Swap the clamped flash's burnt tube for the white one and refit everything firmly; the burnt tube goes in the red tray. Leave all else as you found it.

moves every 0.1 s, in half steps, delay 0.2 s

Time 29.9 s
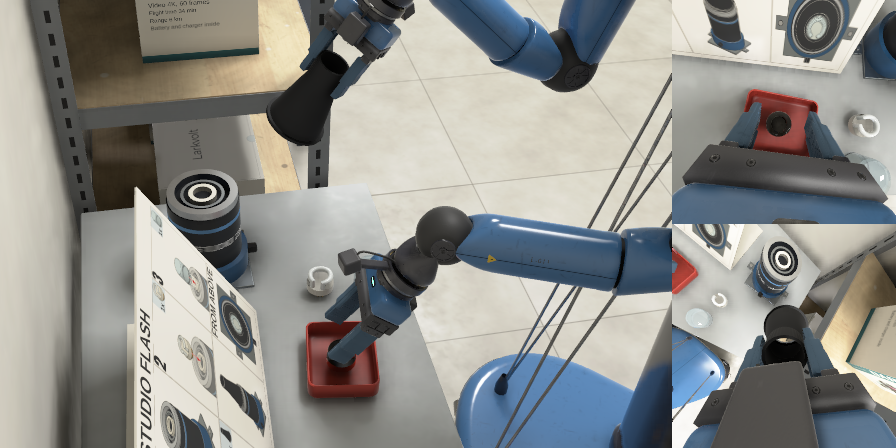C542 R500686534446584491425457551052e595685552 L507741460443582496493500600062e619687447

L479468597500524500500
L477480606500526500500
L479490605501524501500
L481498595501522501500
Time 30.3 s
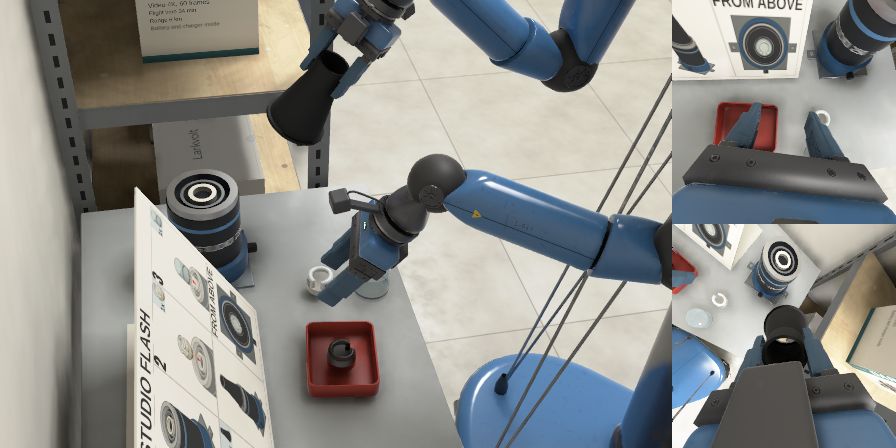C542 R500686534446584491425457551052e595685552 L503730477442582504508500600062e613687447

L487520569501518501500
L492540539501510501500
L499542517501504501500
L501530504
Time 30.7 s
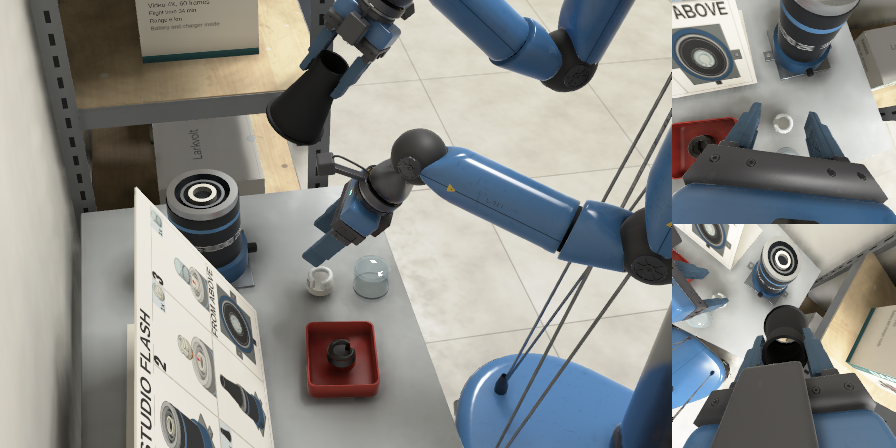C542 R500686534446584491425457551052e595685552 L499733495443581513523500597062e604687451

L500514500
hold
L500500500
hold
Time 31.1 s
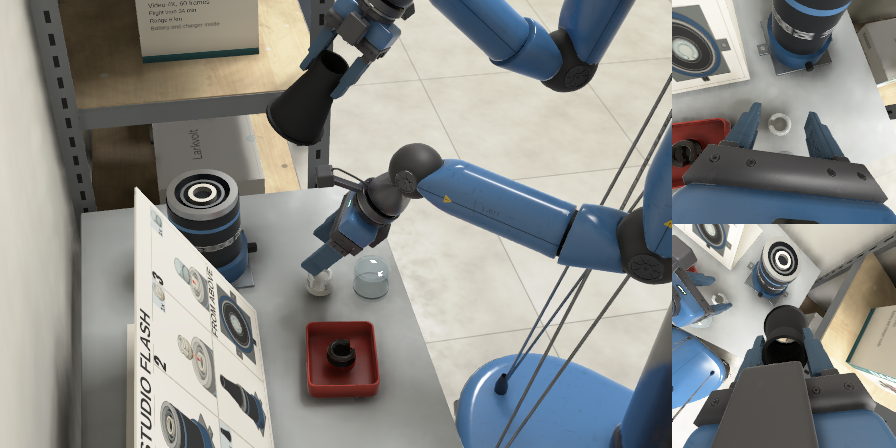C542 R500686534446584491425457551052e595685552 L499738497443581514523500597062e604687451

hold
L500508500
L500520500
L497536500
L497546500
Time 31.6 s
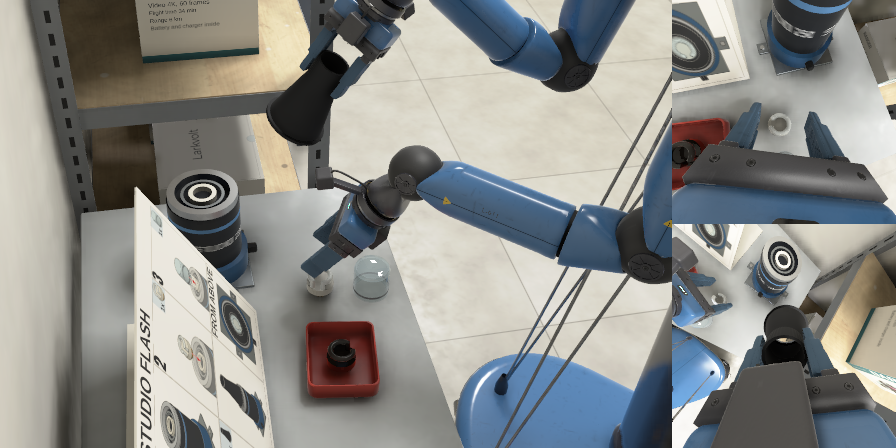C542 R500686534446584491425457551052e595685552 L499740497443581514524500597062e604687451

L499542501
L500532500
L501522499
L501514499
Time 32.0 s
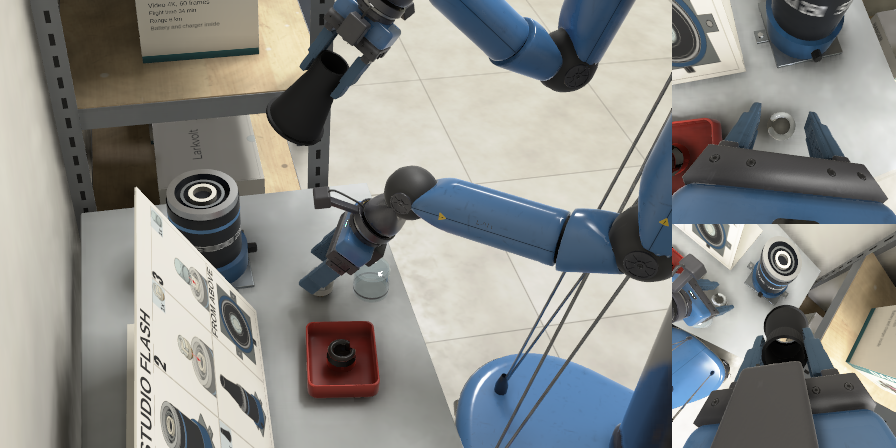C542 R500686534446584491425457551052e595685552 L498749497443581514524500597062e602687452

L500506500
hold
hold
L500500500500500500460
